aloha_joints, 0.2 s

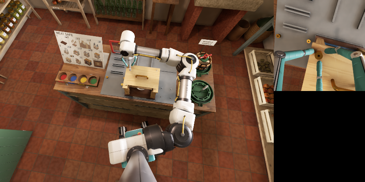R joints 93 31 -85 101 92 -95 -164, 593 -72 214, 0 1 -100, -59 -81 -1, 33, tips 0 -23 199, 19 11 199, -20 12 199. Torso joints 371. Base. Camera 56 -18 1070, 35 -7 -93, -21 -98 0
[1.627, 0.535, -1.487, 1.755, 1.612, -1.655, -2.859, 0.19, 0.000, -0.023, 0.199, 0.019, 0.011, 0.199, -0.020, 0.012, 0.199, 0.371, 0.000, 0.000, 0.000]

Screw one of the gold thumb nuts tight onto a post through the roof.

[1.626, 0.534, -1.486, 1.757, 1.608, -1.655, -2.925, 0.19, 0.000, -0.023, 0.199, 0.019, 0.011, 0.199, -0.020, 0.011, 0.199, 0.371, 0.000, 0.000, 0.000]
